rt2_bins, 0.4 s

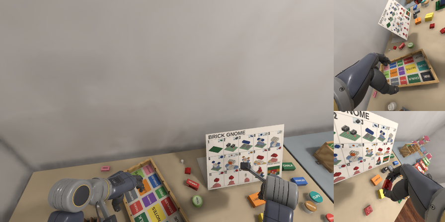R 322 -421 212, 0 0 -100, 51 -86 0, 26, tips 15 25 124, 23 66 126, 6 67 125, -10 43 56, -22 42 50. L 362 79 265, 0 0 -100, -63 78 0, 75, tips 15 -2 124, 24 -92 125, 6 -92 125, -10 -41 66, -21 -40 59. Base. Camera 116 -13 853, 75 -12 -65, -15 -99 0

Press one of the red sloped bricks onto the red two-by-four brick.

0 112 105 124 128 128 148 224 128 128 128 128 127 128 128 128 128 128 128 128 128 128 128 128 128 128 128 128 128 56 128 128 128 128 128 128 128 128 128 128 128 128 128 128 128 128 128 128
